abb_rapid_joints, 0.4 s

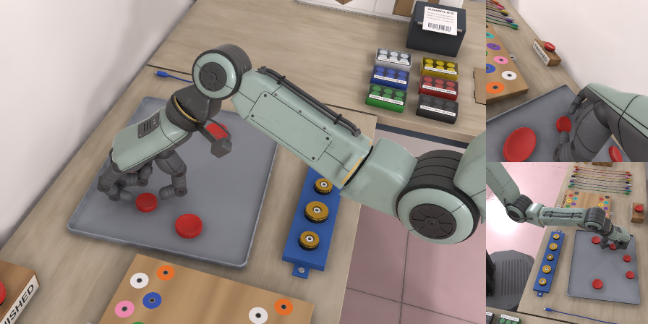R joints 32 23 85 22 -79 -35, 650 -251 16, 0 0 -100, 100 9 0, 25, tips 22 26 129, 22 87 131, 8 53 89, -13 48 79. Torso joints 618. Camera 563 356 681, -8 -72 -69, -100 6 5
MoveAbsJ [32.0,23.2,85.3,21.7,-78.5,-35.5], vmax, fine, tool0;
g_MoveTo 24.9;
Set_thumb [22.3,25.7,128.9];
Set_index [22.3,86.8,130.8];
Set_middle [7.6,52.6,89.1];
Set_ring [-13.3,48.0,79.4];
Set_torso [617.9];

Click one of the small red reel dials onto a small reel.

MoveAbsJ [32.1,23.0,84.6,21.8,-77.6,-35.9], vmax, fine, tool0;
g_MoveTo 19.6;
Set_thumb [22.3,30.7,128.9];
Set_index [23.3,81.7,130.8];
Set_middle [7.4,52.7,89.0];
Set_ring [-13.3,47.9,79.6];
